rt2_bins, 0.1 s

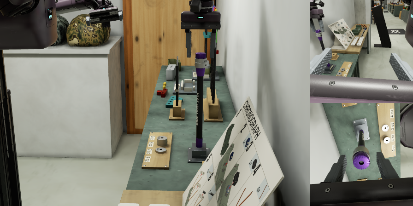R 615 -240 328, 0 0 -100, -98 19 0, 56. L 296 156 382, 9 -99 -7, -99 -8 -14, 110. Base. Camera 478 -1564 583, 0 96 -29, 100 0 -1

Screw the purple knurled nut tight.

0 128 128 128 128 128 128 114 128 128 128 128 128 128 0 128 128 128
